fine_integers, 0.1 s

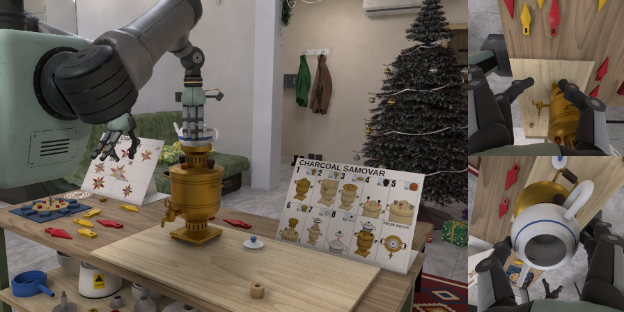R 623 -2 366, 1 -3 -100, -82 -58 1, 104, tips 0 -63 145, 23 78 145, 0 59 147, -23 78 145. L 525 224 280, 0 -1 -100, 100 -5 0, 40, tips 0 30 145, 23 -100 131, 0 -28 146, -23 -100 131. Base. Camera -381 -818 536, 82 54 -19, 55 -83 1
62262,-178,36630,27685,-14347,343,10400,0,-6257,14502,2303,7762,14491,0,5913,14695,-2303,7767,14491,52533,22422,28044,22770,21591,-124,3953,0,2972,14479,2303,-10041,13117,0,-2751,14640,-2303,-10041,13117,0,0,0

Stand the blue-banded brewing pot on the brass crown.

62272,-153,36762,27687,-14345,354,8910,0,-3901,14654,2303,7830,14504,0,2089,14526,-2303,7836,14456,52526,22421,28044,22770,21593,-118,3913,0,2940,14547,2303,-10287,12880,0,-2726,14633,-2303,-10287,12880,2,-6,-3
